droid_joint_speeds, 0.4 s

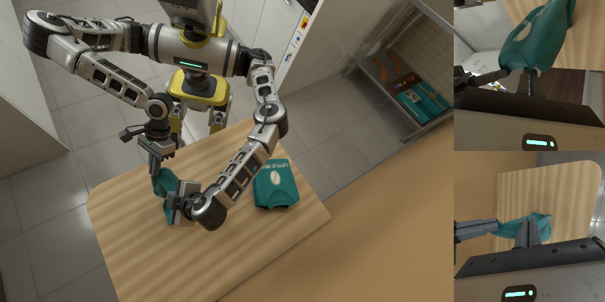R joints 127 16 -113 108 -96 70 -52, 479 -29 1107, 59 -3 -81, -48 -82 -31, 3. L joints 108 13 -116 45 -25 87 124, 545 43 1109, -24 -54 -80, 94 5 -32, 4. Torso joints 439. Base. Camera 672 146 1768, -42 4 -91, -16 98 12

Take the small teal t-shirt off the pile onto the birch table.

[-0.13, -0.10, -0.11, 0.10, -0.16, -0.12, 0.29, 0.95, -0.06, 0.16, -0.07, 0.34, -0.09, -0.23, 0.01, 0.95, 0.001, 0.000, 0.000, 0.000]
